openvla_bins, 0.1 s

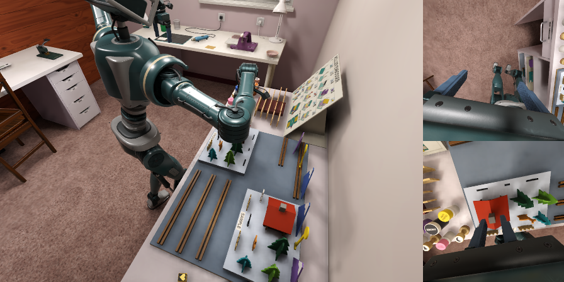R 140 -112 919, 1 70 71, -32 67 -67, 29. L -265 -571 1131, 0 71 71, 69 52 -51, 110. Base. Camera 1601, 0 -71 -71

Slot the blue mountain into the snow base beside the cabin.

138 136 119 127 116 117 50 128 128 128 128 128 128 255 128 128 128
